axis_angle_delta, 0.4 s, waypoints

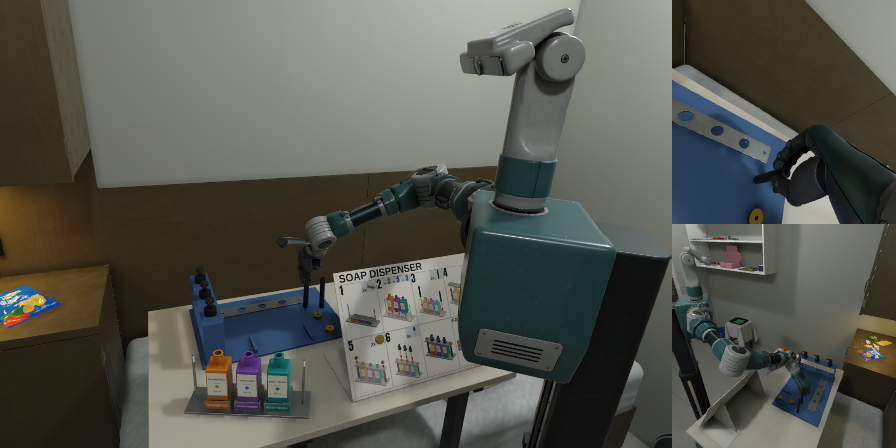R 543 -442 119, 0 -1 -100, 54 -84 0, 7, tips 15 32 124, 24 53 125, 6 56 125, -10 40 59, -21 39 53. Base. Camera 137 634 741, 27 -90 -36, -95 -30 5

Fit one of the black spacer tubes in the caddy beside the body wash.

position: -0.8 4.9 5.7; gripper: 0.0; thumb: 0.0 1.3 -0.4; index: -0.1 -0.4 -0.2; middle: 0.0 -0.8 -0.4; ring: -0.1 0.2 -0.2; little: 0.0 0.1 -0.1
base: 0.0 0.0 0.0
